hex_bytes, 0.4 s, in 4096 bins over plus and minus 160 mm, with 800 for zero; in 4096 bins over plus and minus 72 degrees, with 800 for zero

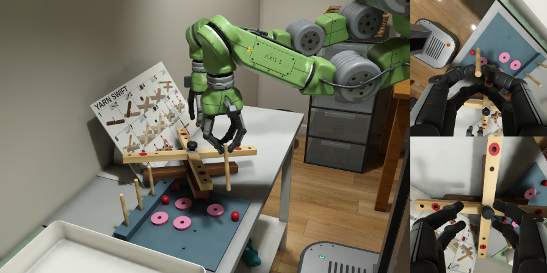R -40 516 1020, -7 99 -13, 31 -10 -95, 46, tips 19 -31 147, 18 31 146, -18 31 146, -18 -31 146. L 19 453 754, 1 100 -1, -97 0 -22, 5, tips 19 9 146, 18 -11 146, -18 -4 146, -18 7 146. Base. Camera 703, -3 49 87, 100 5 0

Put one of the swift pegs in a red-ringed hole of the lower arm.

6758F68EA7FC7F77FFA2E800800800800800800800800800800800800B717D89218047FE78DFFF800800800800800800800800800800800800800800800
